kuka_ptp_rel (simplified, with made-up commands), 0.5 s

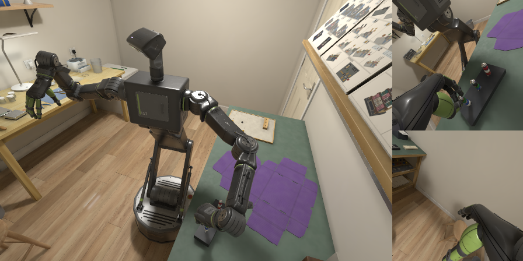R joints -26 68 82 129 93 -110 18, 257 -441 342, 0 0 -100, 100 0 0, 96, tips 15 -12 123, 21 106 124, 4 106 125, -13 107 122, -28 104 102. L joints 74 51 -80 60 113 -103 -122, 457 365 95, 0 0 -100, 67 75 0, 2, tips 13 -40 123, 25 -61 126, 6 -52 122, -10 -43 56, -22 -41 51. Torso joints 450. Base. Camera 850 362 835, -79 -15 -60, -23 97 6

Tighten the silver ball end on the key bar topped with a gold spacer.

L: GRIP(11.0)
L: SET_thumb({thumb_x -1.1, thumb_y 9.8, thumb_z 1.9})
L: SET_index({index_x 1.7, index_y -8.7, index_z 2.2})
L: SET_middle({middle_x 0.8, middle_y -4.3, middle_z -0.3})
